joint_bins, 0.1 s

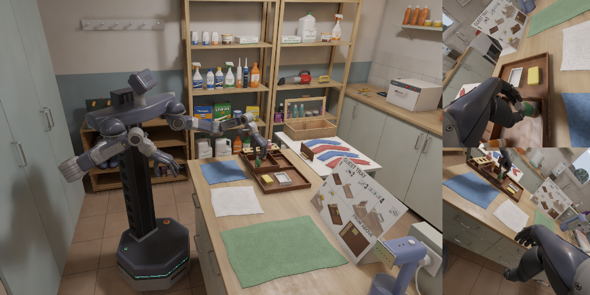R joints 63 94 -62 110 103 -78 2, 422 -160 203, 0 0 -100, 64 76 0, 68, tips 15 6 124, 21 88 126, 4 88 125, -12 89 122, -28 91 109. L joints 65 71 -56 79 62 -80 1, 562 430 109, 0 0 -100, -100 1 0, 16, tips 15 -28 125, 24 -60 125, 7 -58 125, -10 -40 66, -21 -39 59. Torso joints 509. Base. Camera 1373 -888 927, -58 69 -45, 76 65 1

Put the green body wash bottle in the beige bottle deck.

128 128 128 128 128 128 128 179 128 128 128 128 128 128 128 128 128 128 128 128 128 128 128 128 128 128 128 128 128 128 0 128 126 127 128 129 128 128 129 127 128 128 127 128 128 127 128 128 128 128
